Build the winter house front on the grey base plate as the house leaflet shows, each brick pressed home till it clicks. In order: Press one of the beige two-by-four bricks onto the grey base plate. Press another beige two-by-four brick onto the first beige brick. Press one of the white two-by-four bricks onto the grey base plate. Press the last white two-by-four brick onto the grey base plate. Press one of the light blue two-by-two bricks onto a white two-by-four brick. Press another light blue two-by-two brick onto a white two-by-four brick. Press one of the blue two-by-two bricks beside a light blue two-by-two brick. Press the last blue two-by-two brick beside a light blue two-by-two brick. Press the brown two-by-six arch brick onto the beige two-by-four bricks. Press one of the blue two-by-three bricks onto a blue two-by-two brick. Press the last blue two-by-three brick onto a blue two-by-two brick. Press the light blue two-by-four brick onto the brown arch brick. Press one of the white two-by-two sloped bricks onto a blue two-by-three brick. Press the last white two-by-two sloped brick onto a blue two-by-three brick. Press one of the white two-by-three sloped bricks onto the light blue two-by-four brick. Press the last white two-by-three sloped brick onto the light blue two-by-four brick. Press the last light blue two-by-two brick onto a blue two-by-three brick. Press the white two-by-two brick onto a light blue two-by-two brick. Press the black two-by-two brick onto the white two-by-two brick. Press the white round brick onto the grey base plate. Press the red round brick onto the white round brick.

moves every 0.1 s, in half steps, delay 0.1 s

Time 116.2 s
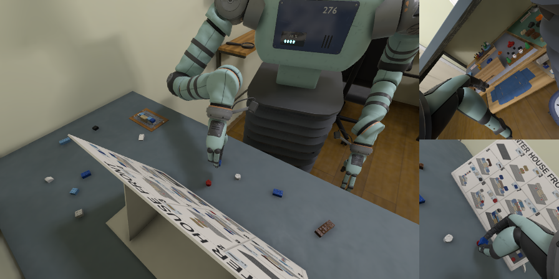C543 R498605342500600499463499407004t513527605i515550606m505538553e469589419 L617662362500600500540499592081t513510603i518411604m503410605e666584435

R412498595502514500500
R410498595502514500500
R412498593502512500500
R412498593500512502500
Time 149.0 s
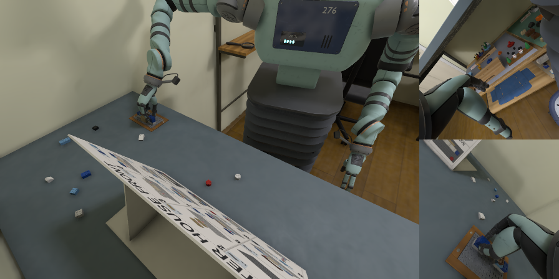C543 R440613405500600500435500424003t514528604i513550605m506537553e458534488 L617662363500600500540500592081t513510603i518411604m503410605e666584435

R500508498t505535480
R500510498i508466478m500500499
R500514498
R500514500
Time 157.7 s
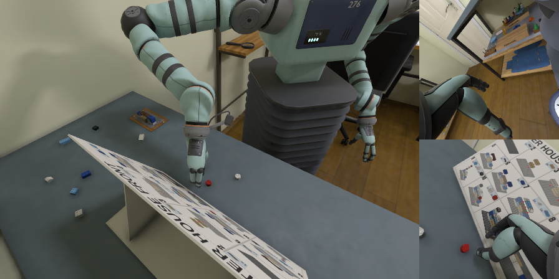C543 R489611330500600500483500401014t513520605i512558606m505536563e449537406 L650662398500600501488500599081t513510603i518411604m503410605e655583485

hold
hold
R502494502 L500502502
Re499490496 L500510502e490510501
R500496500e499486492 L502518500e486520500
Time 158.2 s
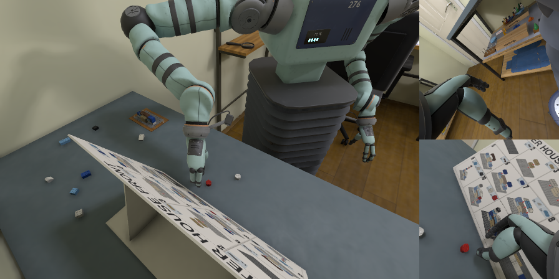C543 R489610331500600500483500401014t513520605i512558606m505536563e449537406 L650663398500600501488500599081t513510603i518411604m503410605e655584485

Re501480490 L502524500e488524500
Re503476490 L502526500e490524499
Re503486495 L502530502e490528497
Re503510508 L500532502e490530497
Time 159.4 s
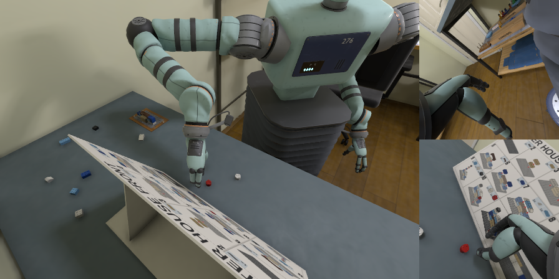C543 R489611330500600500483500401014t513520605i512558606m505536563e449545410 L650680398500600501488499599081t513510603i518411604m503410605e649598484

hold
hold
R502482502 L500500500
R502464502
R500446502500498502500
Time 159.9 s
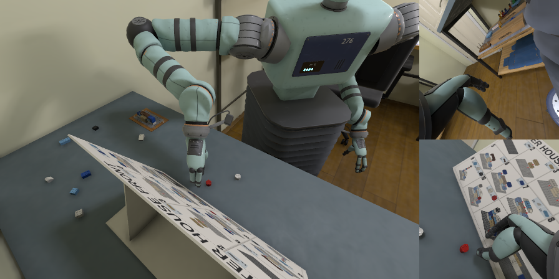C543 R489609330500600500483500401014t513520605i512558606m505536563e449545411 L650680398500600501488499599081t513510603i518411604m503410605e649598484

R500428500500496502500
R498410502500492502500
R494396503501488504500
R488388504501486506500
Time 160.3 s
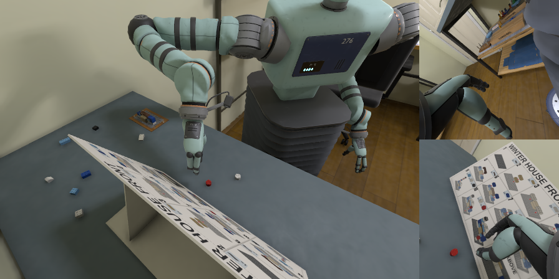C543 R488594330499600500487500401014t513520605i512558606m505536563e450544415 L650680398500600501488499599081t513510603i518411604m503410605e649598484

R476386505501484506500
R449408511501482508500
R419440515501482508500
R396468520501480508500
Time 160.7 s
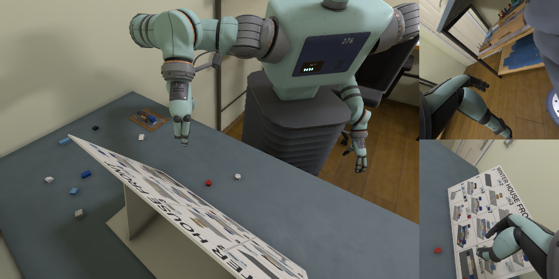C543 R482572331495600500499500400014t513520605i512558606m505536563e450544418 L650680398500600501488499599081t513510603i518411604m503410605e649598484

R386488522499480508500
R382498522499480508500
R382498522499480510500
R384498522499480510500
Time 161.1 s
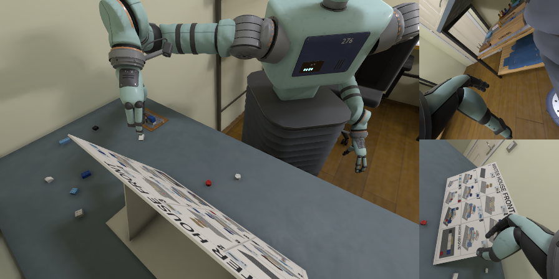C543 R457568335490599498515500401014t513520605i512558606m505536563e451553425 L650680398500600501488499599081t513510603i518411604m503410605e649598484

R384498524499480510500
R384498524499480510500
R382500522499482510500
R382502522499482510500
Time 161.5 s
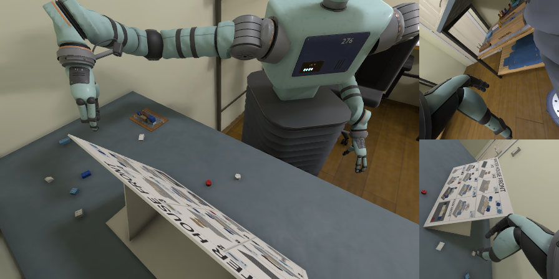C543 R430568340485599495530499405014t513520605i512558606m505536563e451556424 L650680398500600501488499599081t513510603i518411604m503410605e649598484

R390512521497482508500
R417550515497482508500
R449590509499484510500
R471608506499484510500
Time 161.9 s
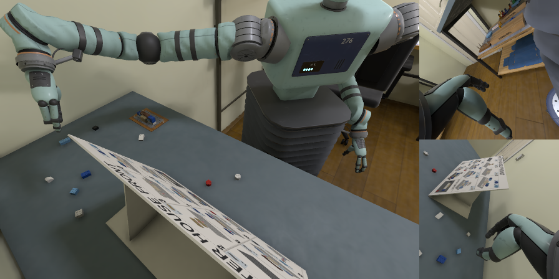C543 R407574343482598489544498410014t513520605i512558606m505536563e450557415 L650680398500600501488499599081t513510603i518411604m503410605e649598484

R486608504499486508500
R494596503499488506500
R498582502499490504500
R500568502498494502500
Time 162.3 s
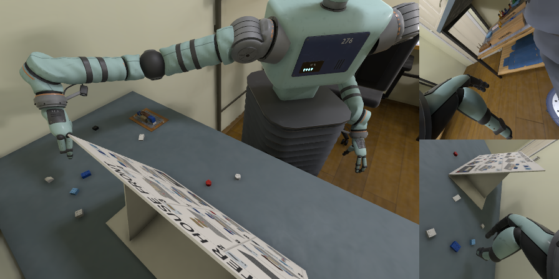C543 R402597344478596486554500416014t513520605i512558606m505536563e451569413 L650680398500600501488499599081t513510603i518411604m503410605e649598484

R502556502
R502538502
R502524502
R502510502
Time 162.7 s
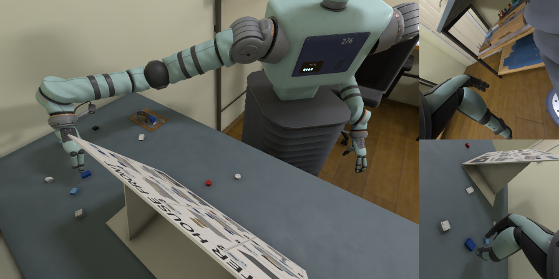C543 R402611344477596485556500417014t513520605i512558606m505536563e453576412 L650680398500600501488499599081t513510603i518411604m503410605e649598484

hold
hold
R500496500
hold
hold
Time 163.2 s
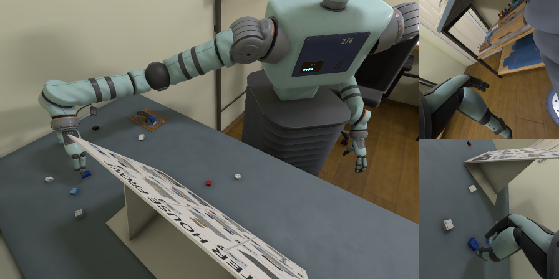C543 R402613344477596485556500417014t513520605i512558606m505536563e454577412 L650680398500600501488499599081t513510603i518411604m503410605e649598484

R502496502
hold
R502498502
R505510505500498500500
R505520507
R503522504
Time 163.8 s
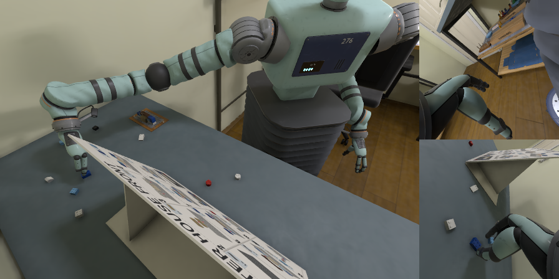C543 R403615344477596485557500418014t513520605i512558606m505536563e454578412 L650680398500600501488499599081t513510603i518411604m503410605e649598484

R500518500
R498512500
R500508500
hold
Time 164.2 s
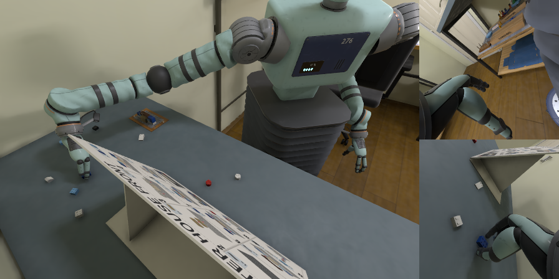C543 R402619344477596485557500418014t513520605i512558606m505536563e455580411 L650680398500600501488499599081t513510603i518411604m503410605e649598484

hold
Rt500504500i500496500
R500498500t500506500i500494500
hold
Rt500505500i501493500
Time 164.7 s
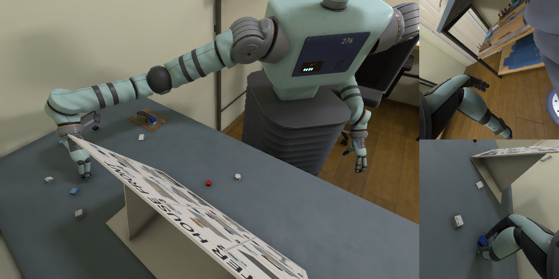C543 R402619344477596484557500418011t513523605i512556606m505536563e455580410 L650680398500600501488499599081t513510603i518411604m503410605e649598484

Rt500505500i501493500
Rt500505500i501492500
Rt500503499i501494498
Rt501508497i502490496m500500498
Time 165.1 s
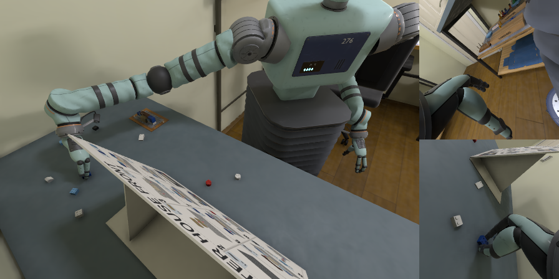C543 R402619344477596484557500418005t513527605i513552607m505536563e455580410 L650680398500600501488499599081t513510603i518411604m503410605e649598484

Rt502513495i503485494m500500497
Rt502515495i503485494
Rm500500497
Rm500500497
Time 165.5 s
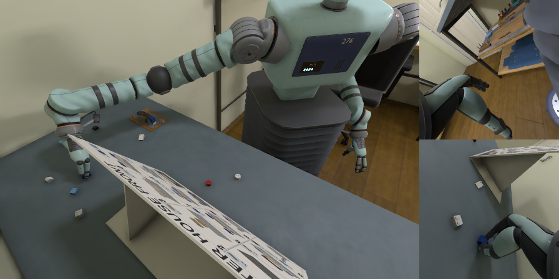C543 R402619344477596484557500418003t513528604i514551606m506536560e455580410 L650680398500600501488499599081t513510603i518411604m503410605e649598484

hold
Rm500500497
hold
R502496502
R503484506m500500498
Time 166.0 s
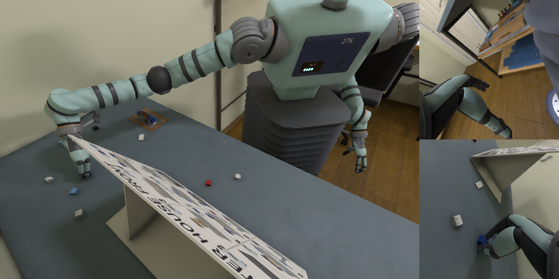C543 R402619344477596484557500418003t513527604i514550606m506537556e455580410 L650680398500600501488499599081t513510603i518411604m503410605e649598484

R503472510t501512496i501487496m500500498
R512466527500508500500t501508498i500492498m500500498
R519466548500520500500t501507498i500493498m500501499
R526474569498532500500i501492497
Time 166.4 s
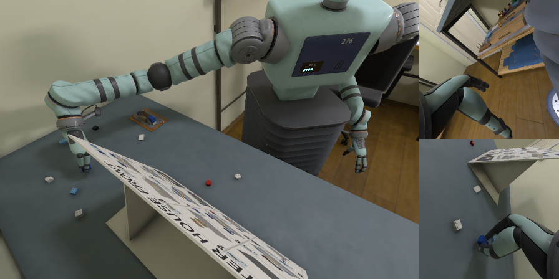C543 R403614349477596486553500415004t513527604i513551606m506537554e455579415 L650680398500600501488499599081t513510603i518411604m503410605e649598484

R532486585498542500500t501509498i501490497e541526607
R535490594500552500500t501510497i502489496e553524612
R536490600500558498500t501512496i502488496m500500499e564514612
R536488600500560498500t501513496i502486496e568508602
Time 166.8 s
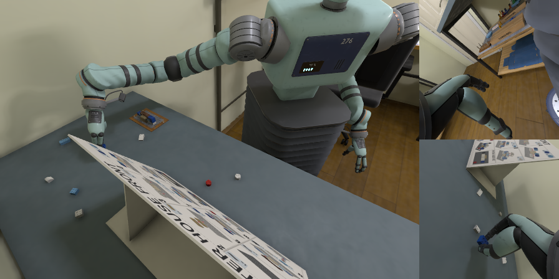C543 R409611368472596494520500402004t513527605i513551606m506538554e463583439 L650680398500600501488499599081t513510603i518411604m503410605e649598484

R536488600500562500500t502515495i503486495
R535490596500560500500
R535490592500558498500
R530490587500552498500t502514495e564496552
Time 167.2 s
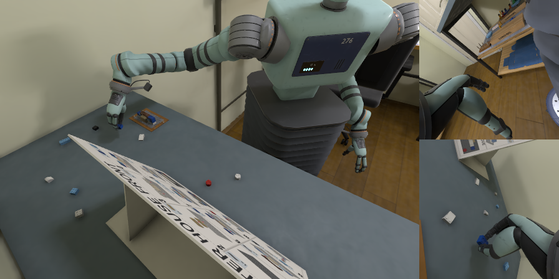C543 R417609390473596507474499403004t513527604i515550606m506537553e478584460 L650680398500600501488499599081t513510603i518411604m503410605e649598484

R527490579500546498500e560498542
R526492569500538498500e555498535
R522494562502532500500
R519498550502524500500t502512496i500487495
